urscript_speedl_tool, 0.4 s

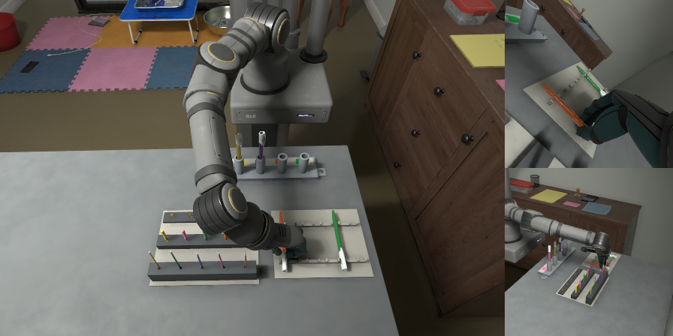R 52 580 247, 0 100 0, 100 0 2, 7, tips 13 29 105, 20 49 105, 5 49 105. Base. Camera 602, -1 79 62, 100 2 0

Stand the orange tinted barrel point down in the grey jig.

speedl(in_tool([0.016, 0.002, -0.083, 0.15, -0.19, 0.16]), a=5)
rq_move(255)
set_thumb([0.000, 0.000, 0.000])
set_index([0.000, 0.000, 0.000])
set_middle([0.000, 0.000, 0.000])
set_base([0.000, 0.000, 0.000])
